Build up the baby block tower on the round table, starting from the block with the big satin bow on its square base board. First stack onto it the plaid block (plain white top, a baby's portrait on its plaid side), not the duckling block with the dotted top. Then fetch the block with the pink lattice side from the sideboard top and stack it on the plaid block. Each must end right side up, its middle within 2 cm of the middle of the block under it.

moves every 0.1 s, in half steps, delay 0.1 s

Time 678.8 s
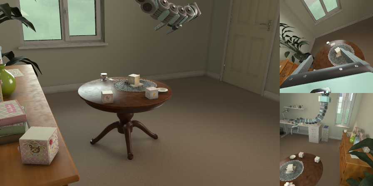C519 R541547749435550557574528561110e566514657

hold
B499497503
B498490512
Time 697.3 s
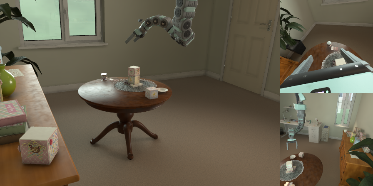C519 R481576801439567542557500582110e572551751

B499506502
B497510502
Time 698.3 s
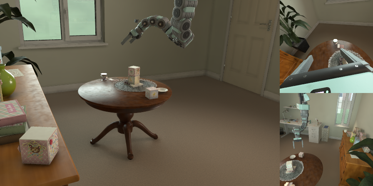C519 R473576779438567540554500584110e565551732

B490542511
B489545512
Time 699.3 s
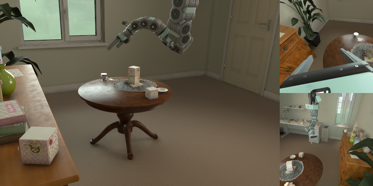C519 R450576705434567533544500590110e546551665

B483566518
B482568518
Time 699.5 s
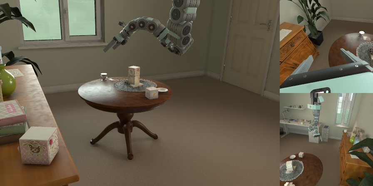C519 R446576687433567531542500591110e543551649

B482569518
B482570519
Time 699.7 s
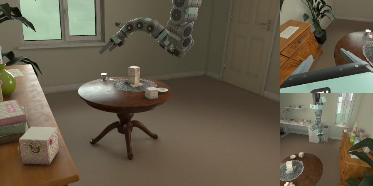C519 R442576667432567529539500592110e540551632

B481571519
B481572519
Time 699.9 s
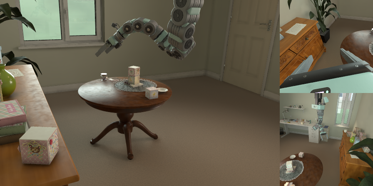C519 R439576652432567528537500593110e538551623

B481572519
B481572520
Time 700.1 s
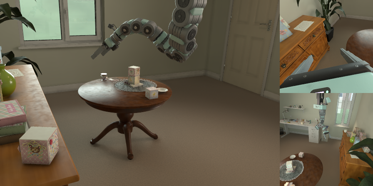C519 R435576626431567525534500594110e535551596

B481572520
B481573519
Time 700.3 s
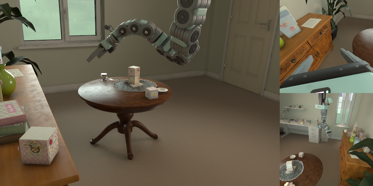C519 R433576605430567523531500595110e534551578

B481573519
B481572519
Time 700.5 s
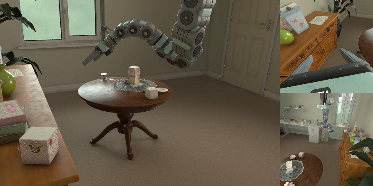C519 R431576584429567521528500596110e533551560

B482570519
B482570519
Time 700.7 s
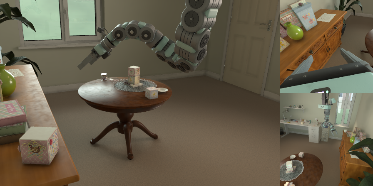C519 R430576568429567519526500597110e532551551

B482569519
B482568518
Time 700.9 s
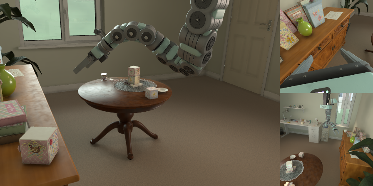C519 R429576543428567517523500597110e532551525

B483566517
B483564517
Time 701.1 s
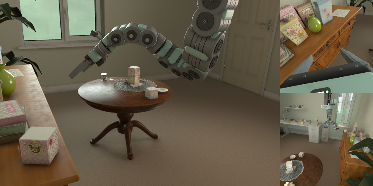C519 R430576523428567515520500598110e533551509

B484563517
B485561516
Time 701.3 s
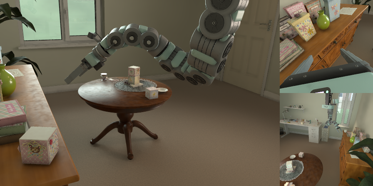C519 R430576505427567513517500598110e534551493

B485558516
B485556515
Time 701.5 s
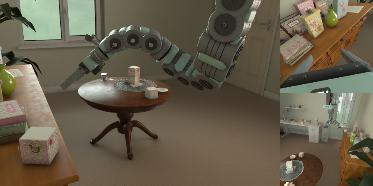C519 R431576487427567511515500599110e535551478

R502500501 B486553514
B487551513
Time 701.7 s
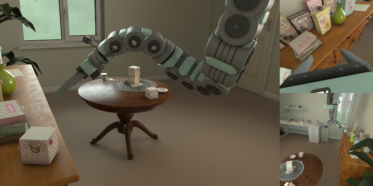C519 R433576471427567509513500599110e536551465

B488548513
B489545512
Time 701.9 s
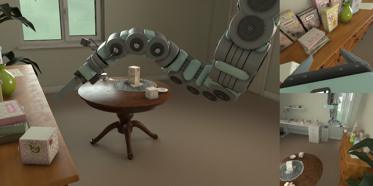C519 R434576460427567508511500599110e537551459

B490542511
B490538510
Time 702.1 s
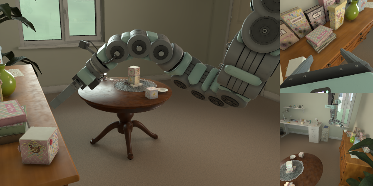C519 R435576444426567507509500600110e539551442

B491535510
B492532509
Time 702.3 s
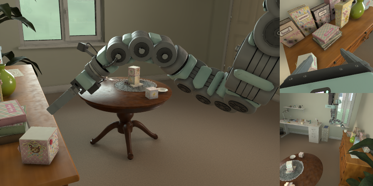C519 R437576436426567506508500600110e540551438

B493528507
B494525506
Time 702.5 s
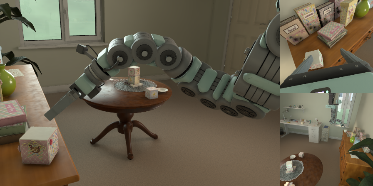C519 R438576424426567504506500600110e542551427

B495521506
B496517505
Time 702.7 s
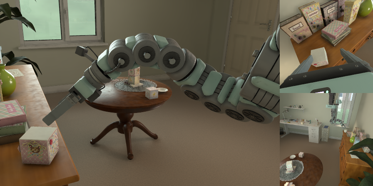C519 R440576418426567504505500600110e543551421

B496513504
B497510502
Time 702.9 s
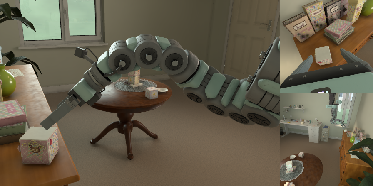C519 R440576413426567503504500600110e544551418

B499506501
hold
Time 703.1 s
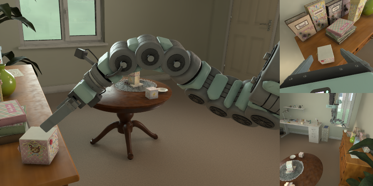C519 R441576411426567503504500600110e544551416

hold
hold
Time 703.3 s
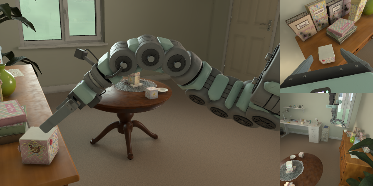C519 R441576410426567503504500600110e544551416

hold
R484526498499500502494
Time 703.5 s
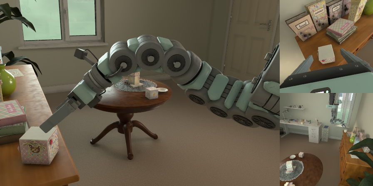C519 R441576410426567503504500600110e544551416

R467552497501500504500
R457572495
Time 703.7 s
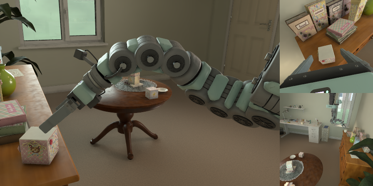C519 R438579410425567503504500600110e543553415

R455574496
R457570502499502502495
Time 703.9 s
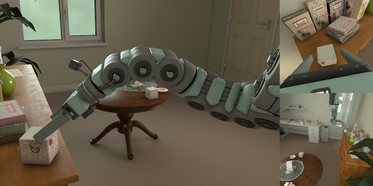C519 R434587410425566502503500600104e540556412

R465558502501502503495
R475544504502500501495e481526481
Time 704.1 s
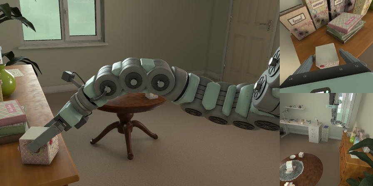C519 R430592410425566502504500600102e539558411

R482532502500500500495
R489518500500502500495
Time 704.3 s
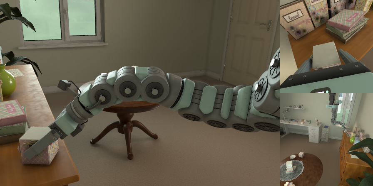C519 R427597410425566503503500600097e537561409

R496506499502502501495
R498498499500500500495
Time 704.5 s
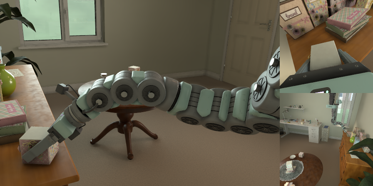C519 R426600410425566503504500600092e536562408

R499498502500500500495
R499500502500500500495
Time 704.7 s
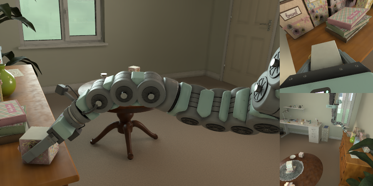C519 R426600410425566503504500600084e536562408

R501500498500500500495
R500500500500500500495
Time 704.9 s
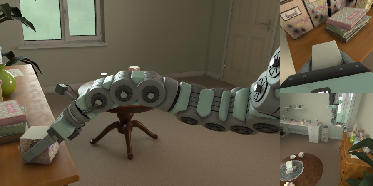C519 R426600410425566503504500600082e536562408

R500500500
R500500500500500500495
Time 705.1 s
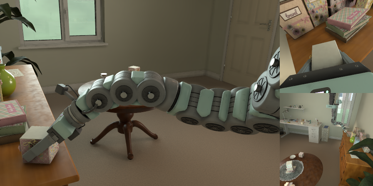C519 R426600410425566503504500600081e536562408

hold
hold
R504480501
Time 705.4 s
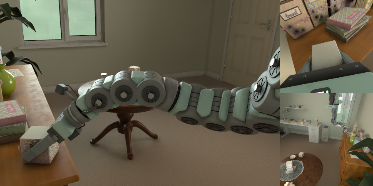C519 R426600410425566503504500600081e536562408

R511458506500500500504
R530438517
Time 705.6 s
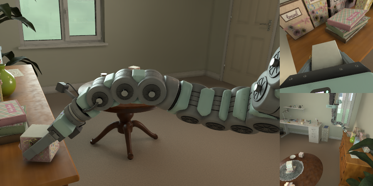C519 R426597410424565503504500600081e536561409

R552434527
R571442538
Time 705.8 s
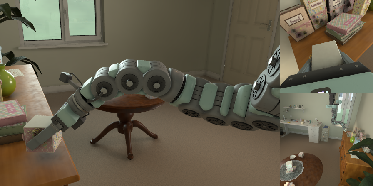C519 R430590412425566504504500600081e538558411

R582460551498496499500e572484543
R580492561498492499500
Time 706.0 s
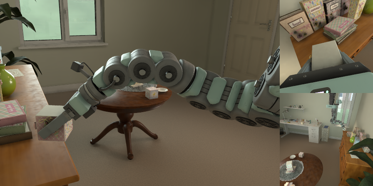C519 R440583418425566503503500600081e548553418

R573522569498490499500
R566540577
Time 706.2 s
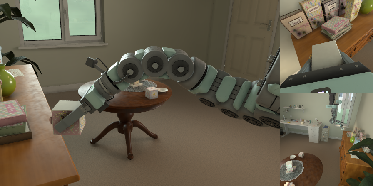C519 R446584423425566501501500600081e552554420

R559544583500500500500
R550544586501504498500
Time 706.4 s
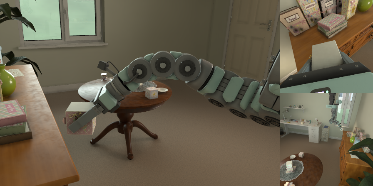C519 R454590434425566499499501600081e563556424

R542540585501506498500e529518513
R532532575503508499500
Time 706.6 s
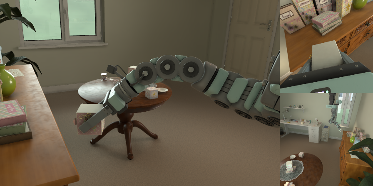C519 R458593440425566500500501600081e564556425

R525522556
R512512532
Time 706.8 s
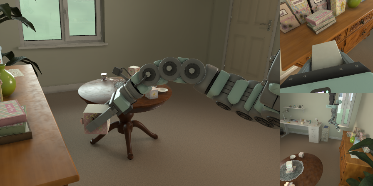C519 R462597449425566502503500600081e567559427

R502504511500502500500
R498500499
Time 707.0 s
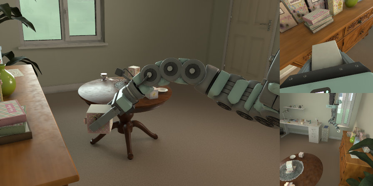C519 R462598451425566503503500600081e567559427

hold
hold
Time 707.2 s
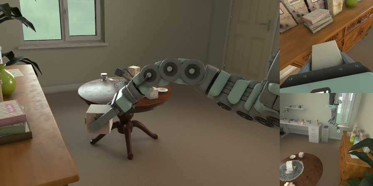C519 R462598450425566503504500600081e567559427

B500499500
B501496499
B502492498
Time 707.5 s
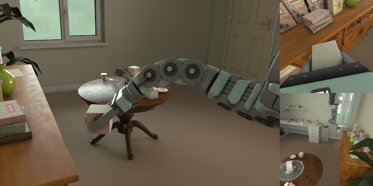C519 R462598450425566503504500600081e567559427

B503488498
B503483497
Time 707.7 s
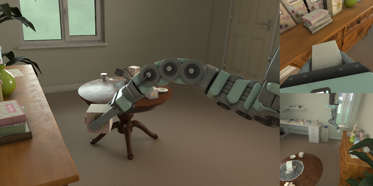C519 R462598453425566503504500600081e567559430

B504479496
B505475495
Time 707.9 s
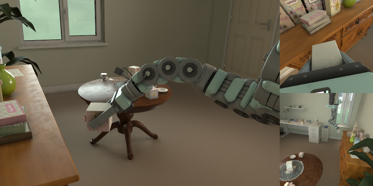C519 R461598458425566503505500600081e566559435

B506471495
B506468494
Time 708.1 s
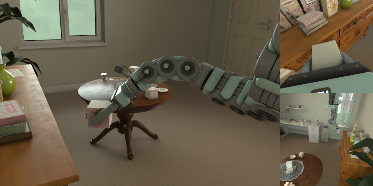C519 R460598463425566504505500600081e565559438

B507464493
B508460492
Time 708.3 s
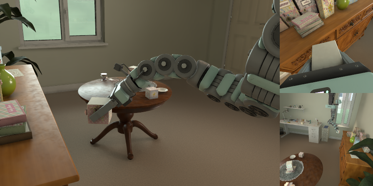C519 R459598471425566505506500600081e564559445

B509456491
B509453491
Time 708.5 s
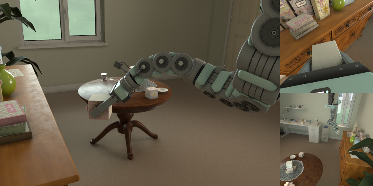C519 R458598481425566505507500600081e563559454

B510450491
B511447490
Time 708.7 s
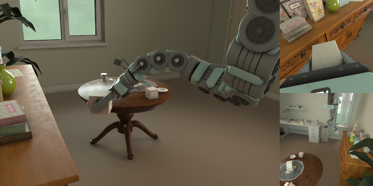C519 R457598497425566507509500600081e560559471

B511445489
B511442489
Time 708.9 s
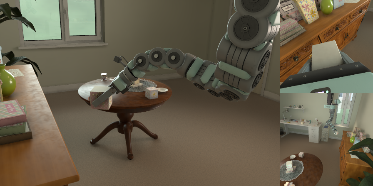C519 R456598507425566508510500599081e559559477

B512439488
B513437488
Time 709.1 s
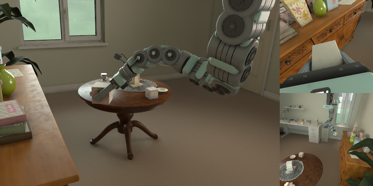C519 R455598526426566509512500599081e557559497

B513435487
B513433487
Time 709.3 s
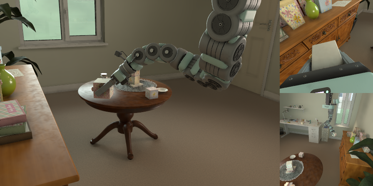C519 R454598543426566511514500599081e556559512

B513431487
B513430487
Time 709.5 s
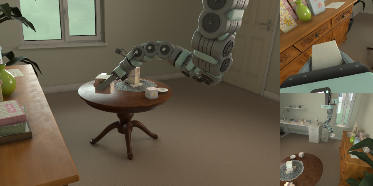C519 R454598556426566512516500599081e555559520

B514429486
B514428486
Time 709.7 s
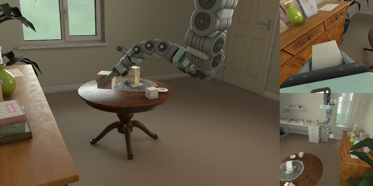C519 R453598575426566513518500598081e554559537

B514427486
B514427486
